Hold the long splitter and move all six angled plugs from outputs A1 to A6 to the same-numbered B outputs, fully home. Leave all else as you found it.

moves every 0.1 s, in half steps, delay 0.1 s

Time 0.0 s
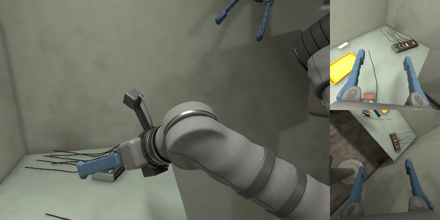C516 R555504477447582479420460545124e666424511 L468566389437544564573505568124e582576337

hold
L499502503
L497510511501504497500
L490522527502512496500e474506508
L484538548503522494500e453510515
L476554571506532490500e431514524
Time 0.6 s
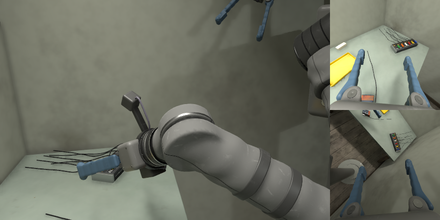C516 R555504477447582479420460545124e666424511 L467568391439544566575504566124e581576337

L475564597506544487500e411514530
L474572616506554487500e392510536
L478572630506562487500e379502542
L483568636506566490500e368494548
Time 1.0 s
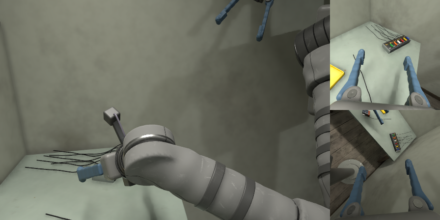C516 R555504477447582479420460545124e666424511 L463578406459545580588497547124e569578341

L488560633507570492500e363482550
L490550621507570496500e361468551
L491536602508568498500e363454550
L488522576509562500500e368442548
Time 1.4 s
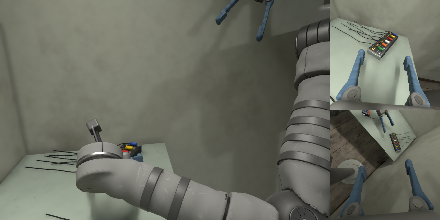C516 R555504477447582479420460545124e666424511 L461587426493543590599492511124e549577349

L482508549508554502500
L474496524509546504500
L468484500508536507500
L464476481508528507500
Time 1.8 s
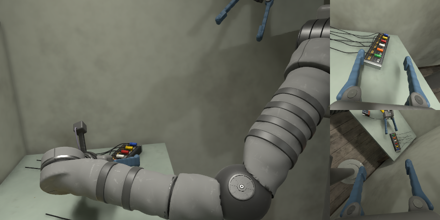C516 R555504477447582479420460545124e666424511 L459589434520538590598493481124e529568356

L461470467507518508500e436428513
L462470462507512508500e449434508
L467472462507506508500e463444503
L475476468504504507500
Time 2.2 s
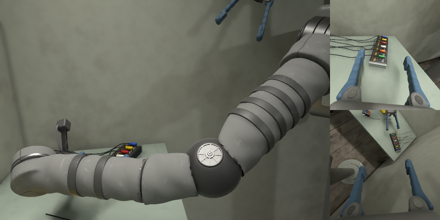C516 R555504477447582479420460545124e666424511 L453584430529535589596497471124e518557359

L484484479
L491490489
hold
hold
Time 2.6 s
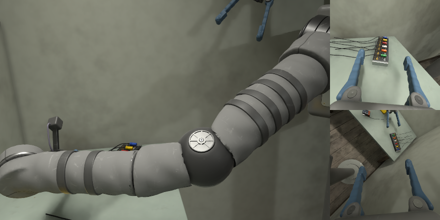C516 R555504477447582479420460545124e666424511 L450582426529534589595500469124e515551359

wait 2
R499502498
R493508492496500498500e485500495
R485518478491502492500e468500488
R473532465483502487500e444502479
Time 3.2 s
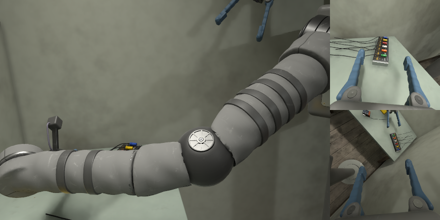C516 R554504476448582478420461545124e665424511 L450582426529535589595500469124e514551359

R461546448477504483500e423504470
R449556435471506482500e405510462
R439562425469508481500e391516458
R430566418465508483500e384524454
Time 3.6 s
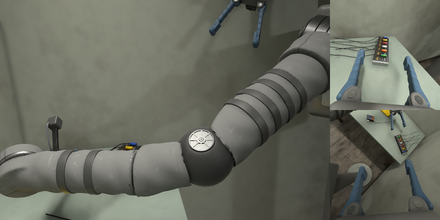C516 R548511469455584469418474551124e655424507 L450582426529535589595500469124e514551359

R425568416466508485500e383530452
R424566419465510488500e389536451
R430560425470510492500e401538455
R438554436474510494500e418536461
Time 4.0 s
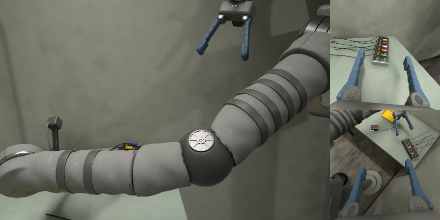C516 R537521456461581456419492558124e637428499 L450582426529535589595500469124e514551359

R451542450480508498500e438530471
R467528466487506498500
R480516481
hold
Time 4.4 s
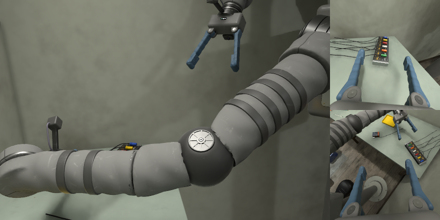C516 R530528448461577450421500561124e626433494 L450582426529535589595500469124e514551359

hold
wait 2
R500500500500500500460
R500500500500500500460
R500500500500500500460
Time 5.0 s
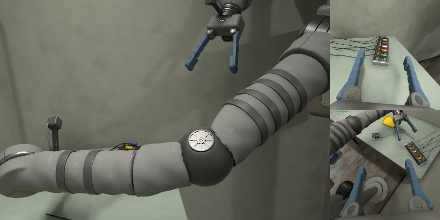C516 R529528448461577450421500562124e624434493 L450582426529535589595500469124e514551359

hold
R500500500500500500460
R500500500500500500460
R500500500500500500460
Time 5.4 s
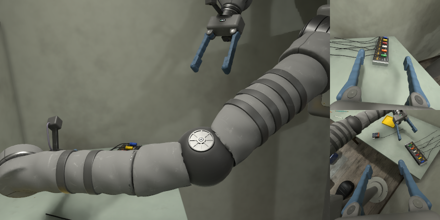C516 R529528448461577450421500562084e624434493 L450582426529535589595500469124e514551359

R500500500500500500460
R500500500500500500460
R500500500500500500460
hold
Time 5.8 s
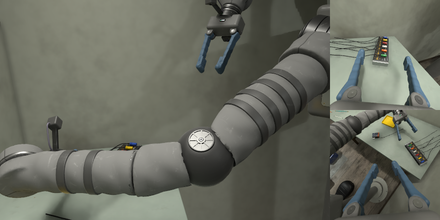C516 R529528448461577450421500562044e624434493 L450582426529535589595500469124e514551359

hold
hold
hold
hold
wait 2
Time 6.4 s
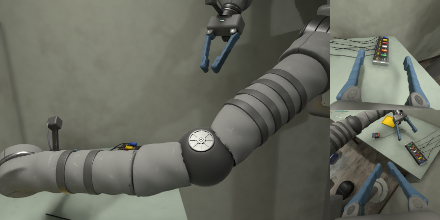C516 R529528448461577450421500562018e624434493 L450582426529535589595500469124e514551359

hold
L499510505500500500468
L498524513
L498546524
L497564532
L499576539
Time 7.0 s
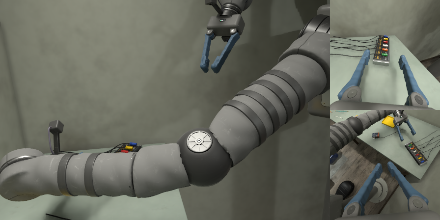C516 R529528448461577450421500562018e624434493 L450586428529534589595500469092e514552361

L501580543
L505566541500498500500
L506546535
L506528527
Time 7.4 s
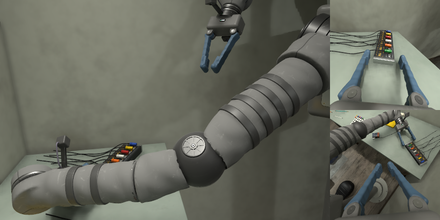C516 R529528448461577450421500562018e624434493 L450597435529534590595500470092e513557368

hold
hold
hold
L501500502
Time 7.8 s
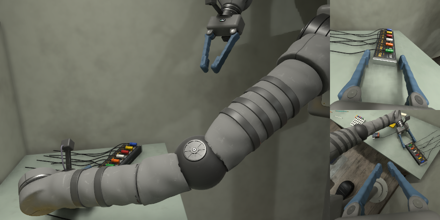C516 R529528448461577450421500562018e624434493 L451599437528534590595500470092e514559369

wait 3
L500500500500500500460
L500500500500500500460
L500500500500500500460
L500500500500500500460
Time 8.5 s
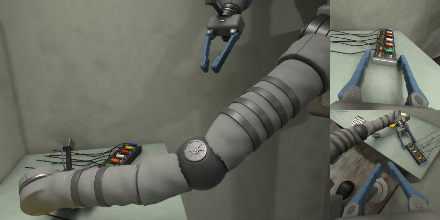C516 R529528448461577450421500562018e624434493 L451599438528534590595500470083e514559369

L500500500500500500460
L500500500500500500490
L500500500500500500490
L500500500500500500490
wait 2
L501500502
L505500501500498500500
L513500502500494500500
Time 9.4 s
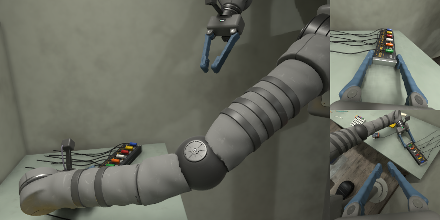C516 R529528448461577450421500562018e624434493 L451599438528534590595500470069e514559369

L524502502500488500500
L538502502500482500500e575548439
L556502501500474500500e605566426
L570502502500466500500
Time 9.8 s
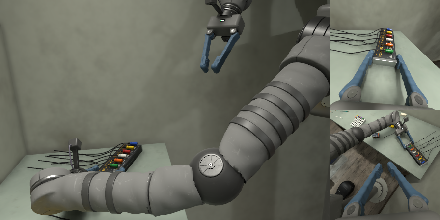C516 R529528448461577449421500562018e624434493 L455599438521535591597500477069e520563363

L582502502502460499500
L589502502502456499500
L593502505502456499500
L595502506502456499500
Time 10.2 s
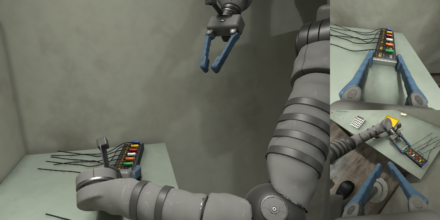C516 R529528448461577449421500562018e624434493 L466599439501535594600500499069e542575352

L595502510503456501500
L595502513503456501500e678554509
L595502517503456501500e675546524
L593502521500456500500e676538538
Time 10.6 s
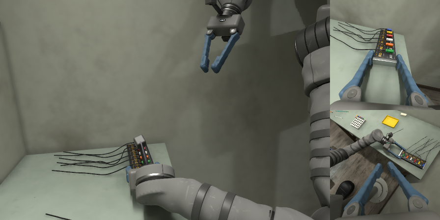C516 R529528448461577449421500562018e624434493 L480599440477535591597500525069e569585349

L592502524500454500500
L591502526503454501500
L588500528503456501500
L583500529501460502500
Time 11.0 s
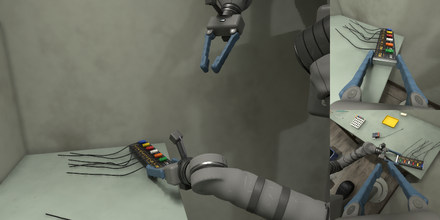C516 R529528448461577449421500562018e624434493 L494599444454535582587500549069e597591356

L570500527500466500500
L560500524500472500500
L543500519502480499500
L529500514501486502500e558486541
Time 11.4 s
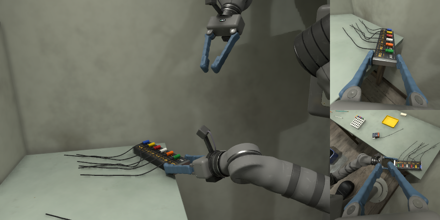C516 R529528448461577450421500562018e624434493 L505599447439535571576500565069e620591371

Le530490517
hold
L504498502502500499500
hold
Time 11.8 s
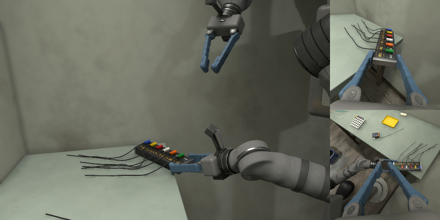C516 R529528448461577450421500562018e624434493 L508599448435534568573501569069e628589376

hold
hold
L500500500500500500517
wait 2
L500500500
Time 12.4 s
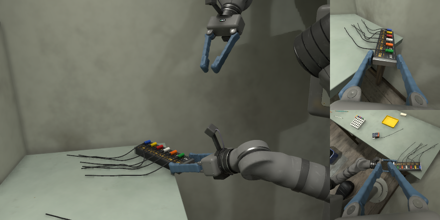C516 R529528448461577450421500562018e624434493 L508599448435534568573500569082e628589377

L502500499
L510498490
L520496479
L531494466
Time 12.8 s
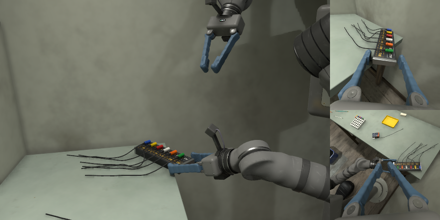C516 R529528448461577450421500562018e624434493 L508599448435534568573500569086e628589376

L539494459
L534496467507500501500
L527496478512498500500
L515498489512498500500e512470456
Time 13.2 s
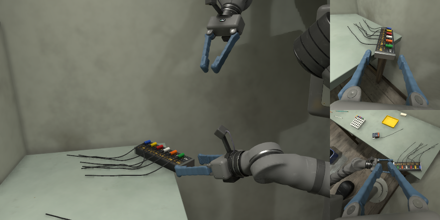C516 R529528448461577449421500562018e624434493 L514598442435534569573499569086e634583371

Le491474440
Le475476424
L500500500503500501468e467476422
L506496503514498501500e473468424
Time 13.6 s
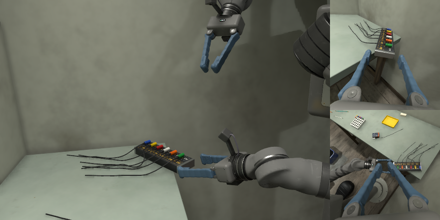C516 R529528448461577450421500562018e624434493 L515598442435531569572497569086e634579364

L512494505532496500500
L515492503541494500500
L511498499540492498500
L506502494533492497500e352426350
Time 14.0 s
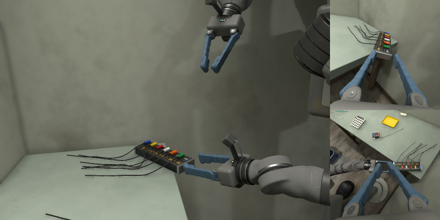C516 R529528448461577450421500562018e624434493 L517597443434520572571486569054e629574351

L506506494529494495500e338432369
L507502496530496497500e358448408
L511496499540498498500
L511492499555498499500
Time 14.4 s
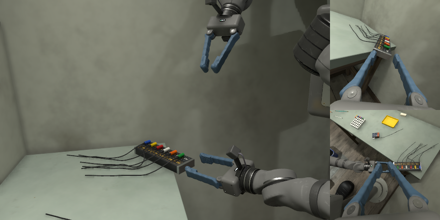C516 R529528448461577450421500562018e625434493 L518597442432510572568473568054e608563330

L512492500565496493500
L512494500567492485500
L509498500562480479500
L502502496555464475500
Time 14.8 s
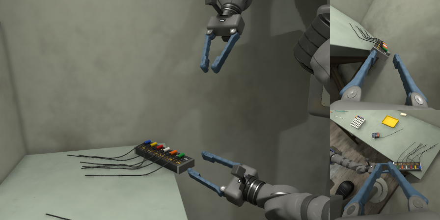C516 R529528448461577450421500562018e624434493 L519597442429490570564450558054e594564327

L497504495550450474500
L494506494548442475500
L493506495547440478500
L493508495548440479500
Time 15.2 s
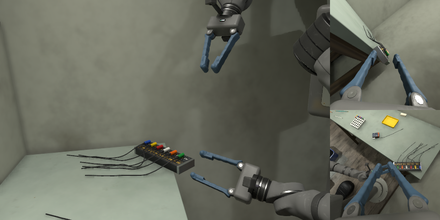C516 R529528448461577450421500562018e624434493 L519597441413484546542427554054e608574339

L494508497548440484500
L494508497549440486500
L493508499548444491500
L496506500535460494500e536532615
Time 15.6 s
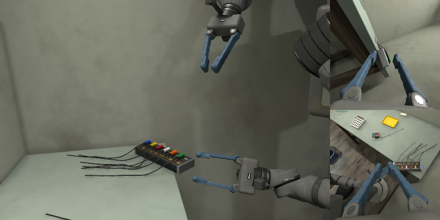C516 R529528448461577450421500562018e624434493 L518598440402485512519412543054e625584362

L498504501e514518566
L500502500508490498500e502508524
hold
hold
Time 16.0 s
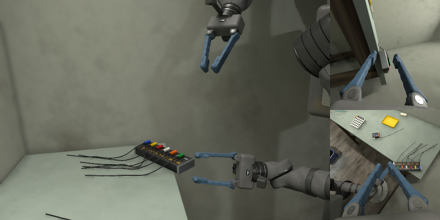C516 R529528448461577450421500562018e624434493 L517599440401486497512407534054e630588377

hold
hold
Le482506485
L500498500e452512465
Le422520448
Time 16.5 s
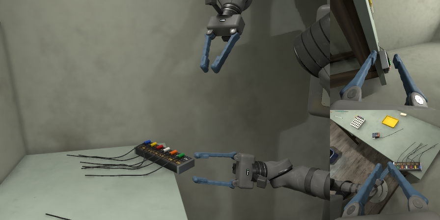C516 R529528448461577450421500562018e624434493 L517599440401486497512407534054e629588377

Le403522443
Le392520444
Le389518451
L500502500e386514457
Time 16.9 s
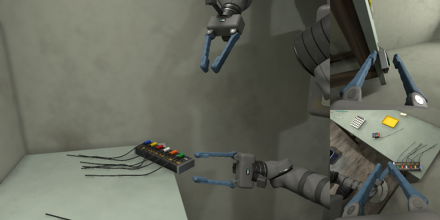C516 R529528448461577450421500562018e624434493 L517599440401486497512407534054e617591368

Le383512465
Le386508473
L497502499500496500500e412508491
L496500500503492501500e450512510
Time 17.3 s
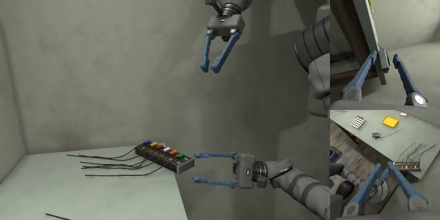C516 R529528448461577450421500562018e624434493 L517599440401486497512407534054e599593362

L492500502506482503500
L489500501511472503500
L485502502515464503500
L485502502518458503500
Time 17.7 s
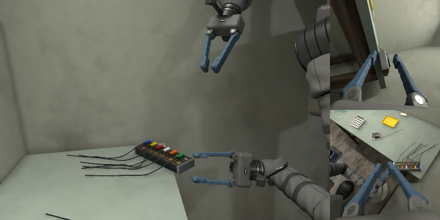C516 R529528448461577450421500562018e624434493 L516599440402485487510406532054e594596366

L484504504519456505500
L484504504519454505500
L484504504519454505500
L486504503520456502500e512514627
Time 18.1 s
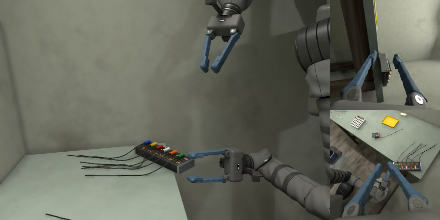C516 R529528448461577450421500562018e624434493 L513599441408485463507403524054e600601384

L490502503517462502500e503508606
L493502504513470502500
L497502502508480502500
L497502502504490500500
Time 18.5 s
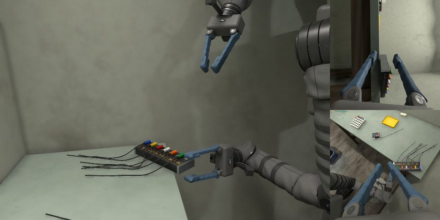C516 R529528448461577450421500562018e624434493 L512600441418487445504401516054e602603401

hold
hold
L500500500
hold
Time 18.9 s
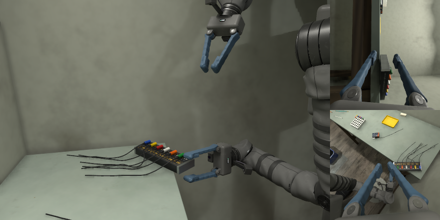C516 R529528448461577450421500562018e624434493 L511600441420488442504401515054e602603405

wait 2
Le485502495
Le472504488
L498500501501498502488e465506488
L494500501504496502500e471504502
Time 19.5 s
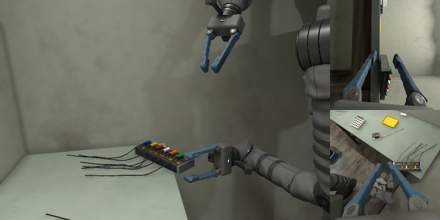C516 R529528448461577450421500562018e624434493 L512600441419488442504401515054e601603404

L488500502508492502500e481502523
L481500506511486503500
L474500508514484504500
L474502508514484504500
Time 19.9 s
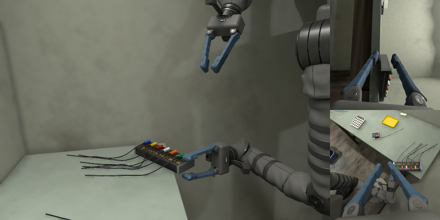C516 R529528448461577450421500562018e624434493 L510600442422489439505401512042e597603406

L479502507513486502500
L487502505508490502500
hold
hold
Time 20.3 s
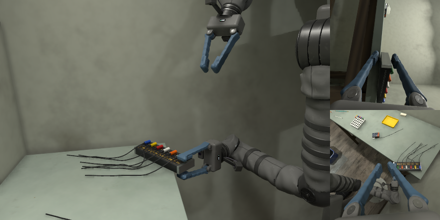C516 R529528448461577450421500562018e624434493 L507600443427492432506400506042e595603414

L500500500500500500460
L500500500500500500460
L500500500500500500460
L500500500500500500467
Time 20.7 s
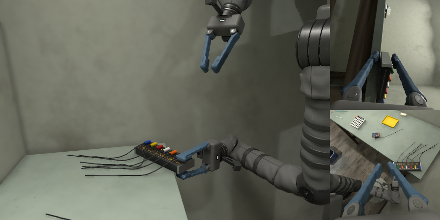C516 R529528448461577450421500562018e624434493 L506600443428492431506400506033e595603415

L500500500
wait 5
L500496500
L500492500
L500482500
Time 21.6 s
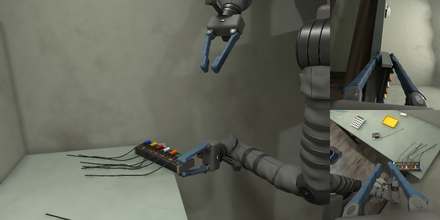C516 R529528448461577450421500562018e624434493 L506600443428492431506400506024e595603415

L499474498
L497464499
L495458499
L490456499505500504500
